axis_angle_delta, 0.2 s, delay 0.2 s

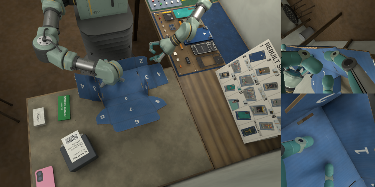R 464 -52 874, -39 0 -92, -49 85 21, 103, tips 0 -37 144, 84 48 139, -37 24 145. L 408 197 895, 2 -71 -71, -2 71 -71, 9, tips 0 0 147, 16 -9 108, -16 -9 108. Base. Camera 963 -97 1769, -38 18 -91, 28 96 7

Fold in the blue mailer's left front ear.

right position: -0.2 -0.2 -0.7; rotation: -0.82 0.56 0.10 1.3; gripper: 10.5; thumb: 0.0 0.0 0.0; index: 0.0 0.0 0.1; middle: -0.4 -0.2 0.1
left position: -3.4 -3.4 -0.9; rotation: -0.16 0.43 -0.89 0.3; gripper: 0.9; index: 0.0 0.0 0.0; middle: 0.0 0.0 0.0
base: 0.0 0.0 0.0
